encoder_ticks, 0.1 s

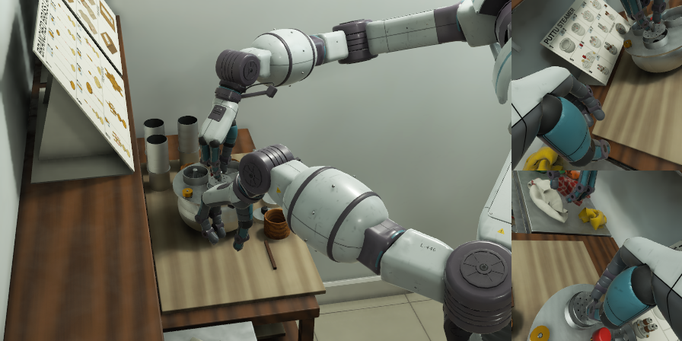R joints 75 32 -66 93 73 -62 -10, 724 13 195, -1 0 -100, 45 89 0, 0, tips 21 44 153, 24 71 155, 9 56 81. L joints 54 63 -44 111 65 -61 11, 660 304 205, 0 0 -100, -87 49 0, 33, tips 22 -31 153, 34 -84 155, 9 -84 154. Torso joints 539. Base. Camera 452 1608 1174, 10 -85 -52, -99 -12 1
2904,2412,1297,3104,2882,1341,1929,0,21,44,153,24,71,155,9,56,81,2661,2762,1548,3312,2782,1358,2168,33,22,-31,153,34,-84,155,9,-84,154,539,0,0,2048

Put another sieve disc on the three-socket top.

2889,2418,1303,3109,2881,1364,1920,0,23,50,151,25,65,154,9,55,81,2661,2762,1548,3312,2782,1358,2168,33,22,-31,153,34,-85,155,9,-84,155,539,0,0,2048
